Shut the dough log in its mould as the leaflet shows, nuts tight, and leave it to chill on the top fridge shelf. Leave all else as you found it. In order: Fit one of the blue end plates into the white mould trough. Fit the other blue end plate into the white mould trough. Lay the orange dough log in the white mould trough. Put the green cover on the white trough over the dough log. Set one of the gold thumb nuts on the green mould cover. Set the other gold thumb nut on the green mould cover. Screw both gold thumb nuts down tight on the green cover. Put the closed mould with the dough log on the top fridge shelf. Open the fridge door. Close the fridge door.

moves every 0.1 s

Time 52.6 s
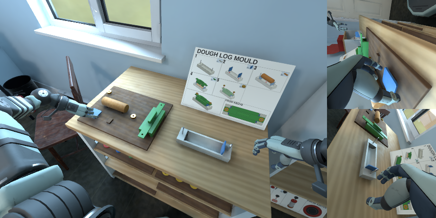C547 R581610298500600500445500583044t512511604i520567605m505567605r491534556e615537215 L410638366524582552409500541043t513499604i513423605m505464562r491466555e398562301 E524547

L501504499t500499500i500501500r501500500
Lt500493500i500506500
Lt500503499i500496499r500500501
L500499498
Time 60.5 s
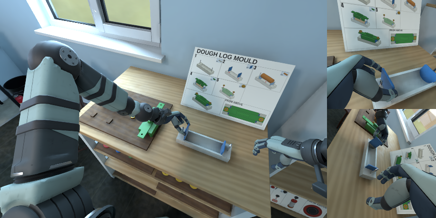C547 R580610298500600500444499583044t512511604i520567605m505567605r491534556e614537215 L523627338569557456459481411032t513492604i513430605m506463553r492464547e442540319 E524547

L500502498503500499500
L499503497504500498500
L498503496506500497500
L498503496508500496500
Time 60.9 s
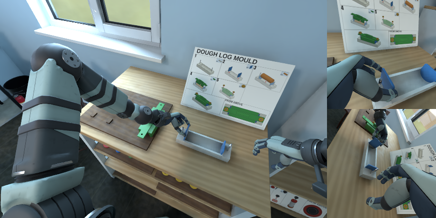C547 R580610298500600500445499583044t512511604i520567605m505567605r491534556e614537215 L523628338570558459458487410032t513492604i513430605m506463553r492464547e442542320 E524547

L498503496508500496500
L498504496506500497500
L499504498504500498500
L500505499
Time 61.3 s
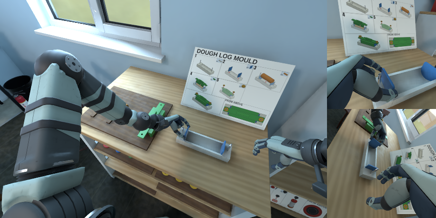C547 R580610298500600500445499583044t512511604i520567605m505567605r491534556e614537215 L523630337573559465458498409032t513492604i513430605m506463553r492464547e440547321 E524547

L500505499
L499505499
L499505499
hold
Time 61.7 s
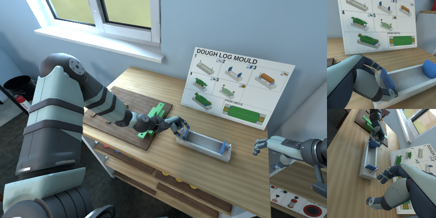C547 R580610298500600500445499583044t512511604i520567605m505567605r491534556e614537215 L523632337573559465458498409032t513492604i513430605m506463553r492464547e440549322 E524547

L500501499
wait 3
Lt500494500i501506500
Lt500501500i500501500
Li500499500
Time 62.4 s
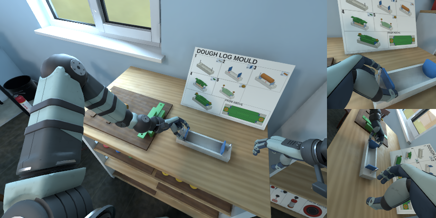C547 R580610298500600500445499583044t512511604i520567605m505567605r491534556e614537215 L523633337573559465458498409034t513493605i513429606m506463553r492464547e441549323 E524547

L499499499
L499493499t500501500i500499500
L499484499i500499500
L499470500t500505500i500495500
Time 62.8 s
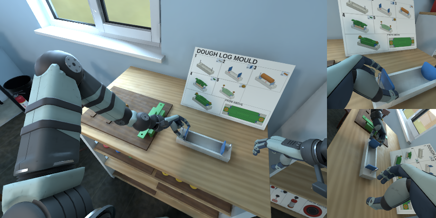C547 R580610298500600500444500583044t512511604i520567605m505567605r491534556e614537215 L523628337573559465458498409036t513495605i513428605m506463553r492464547e440547321 E524547

L496461501501500501500t500507500i500492500m500501504r500501504
L483465508503500505500t500509500i500491500m500501506r500501505
L468477515505500510500m500501506r500500505
L459487520506500513500m500500505r500501505
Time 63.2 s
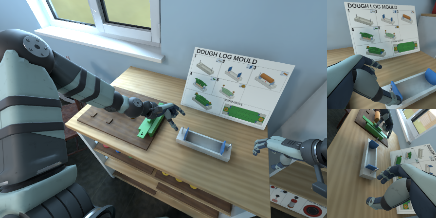C547 R580610298500600500444499583044t512511604i520567605m505567605r491534556e614537215 L516617341568565467458498409049t513503605i513418605m506464558r492465551e434533312 E524547

L455495522507500515500
L455498523507500515500m500499502
L455498523507500514500r500500501
L454499523507500515500m500500501
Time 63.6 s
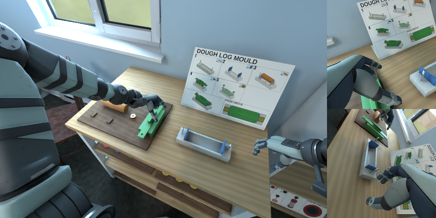C547 R580610298500600500444499583044t512511604i520567605m505567605r491534556e614537215 L496616351553581475458499409051t513504605i513418605m506463562r492466555e431525304 E524547

L455499522507500515500
L456499522508500515500
L456499522508500515500
L455499522507500515500
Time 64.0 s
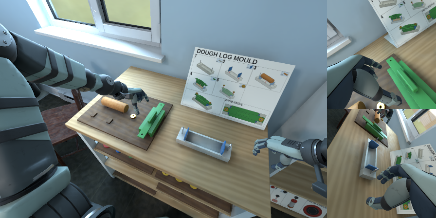C547 R580610298500600500444499583044t512511604i520567605m505567605r491534556e614537215 L474616362531594486458500409051t513504605i513418605m506464562r492466555e431522301 E524547

L455499522507500515500
L456499521507500515500
L457499521507500514500
L457501521507500513500
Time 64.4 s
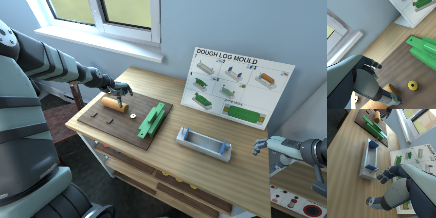C547 R580610298500600500445500583044t512511604i520567605m505567605r491534556e614537215 L454617372510599495458500409051t513504605i513418605m506464562r492466555e433521300 E524547

L458505521506500512500
L463511518504500508500
L469515515
L476515511
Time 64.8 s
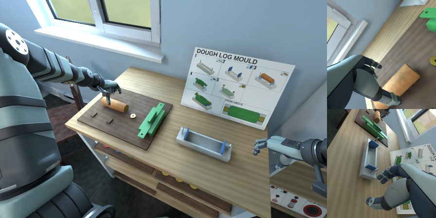C547 R580610298500600500445500583044t512511604i520567605m505567605r491534556e614537215 L439622380501600500458500409051t513504605i513418605m506464562r492466555e430526305 E524547

L483511508
L491506503
hold
hold
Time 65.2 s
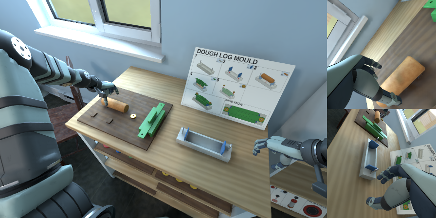C547 R580610298500600500445500583044t512511604i520567605m505567605r491534556e614537215 L436625381501600500458500409051t513504605i513418605m506464562r492466555e428530307 E524547

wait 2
L501499499
hold
L501499499500500501500
hold
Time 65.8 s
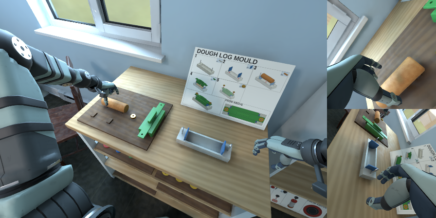C547 R580610298500600500445500583044t512511604i520567605m505567605r491534556e614537215 L436624381501600500458500409051t513504605i513418605m506464562r492466555e428529307 E524547

hold
hold
Li500499500m500500501
Lt500501500i502498500m499499510
Lt500504499i505496499m498488529
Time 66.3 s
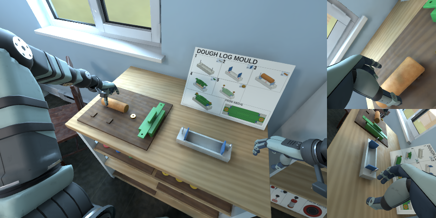C547 R580610298500600500444500583044t512511604i520567605m505567605r491534556e614537215 L436624381500600500458500409052t513505604i514416605m505464569r492466555e429529307 E524547

Lt500505499i506495499m499469539
Lt500505499i505495499m501452530
Lm501464514
Lm501476501
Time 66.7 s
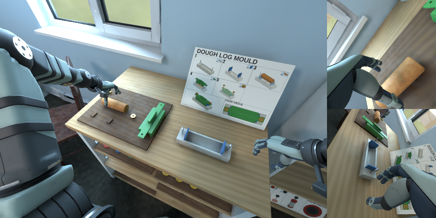C547 R580610298500600500444500583044t512511604i520567605m505567605r491534556e614537215 L436624381500600500458500409080t513510603i520410604m505418606r492466555e429529307 E524547

hold
hold
L501507499t500497501i500504501m500504500
L502516500t500494501i500507501m500509500
